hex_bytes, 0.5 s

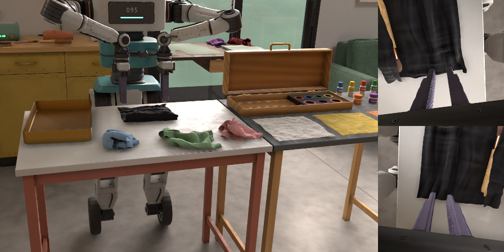R -270 561 1822, 3 100 -8, 29 -9 -95, 24. L -92 560 1875, 3 100 -8, -28 9 96, 24. Base. Camera 618, 1 35 94, 100 -3 0

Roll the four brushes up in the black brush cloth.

80168793D8F08047FDC9B84096D9447107F3805CBB800800800
